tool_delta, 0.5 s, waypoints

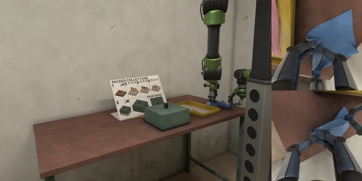R 704 428 1438, -29 85 43, -47 -52 72, 0, tips 0 -6 142, 12 6 144, -12 6 144. L 600 423 1542, -2 100 1, 74 1 67, 0, tips 0 7 142, 12 -9 145, -12 -8 145. Base. Camera 474, -1 20 98, 100 4 0

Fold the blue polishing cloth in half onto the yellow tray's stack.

R500502497500499505500t500511494i500492496m500491496 L500500495500500500501t500491496i500510496m500509496 B500500500
